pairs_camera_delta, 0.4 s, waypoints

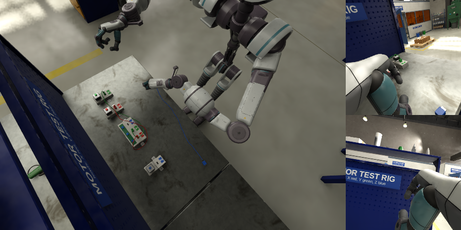R -356 -350 878, -31 90 31, -63 5 -78, 17, tips 24 32 133, 25 85 135, 8 54 93. L -150 -200 1153, -37 7 93, 92 -7 38, 18, tips 24 -31 133, 25 -85 135, 9 -55 93. Base. Camera 1969, 8 -38 -92

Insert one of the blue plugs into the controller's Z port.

R: position x=+0 y=+0 z=+1 rotation rx=+0.4 ry=-0.3 rz=+0.2 grip=-1 thumb thumb_x=+0 thumb_y=+0 thumb_z=+0 index index_x=-1 index_y=+0 index_z=+0 middle middle_x=+0 middle_y=+0 middle_z=+0 | L: position x=+26 y=-18 z=+19 rotation rx=+12.4 ry=+1.0 rz=-12.5 grip=+1 thumb thumb_x=+0 thumb_y=+0 thumb_z=+0 index index_x=+0 index_y=+0 index_z=+0 middle middle_x=+0 middle_y=+0 middle_z=-1 | base forward=-1 left=+0 turn_left=+0.0
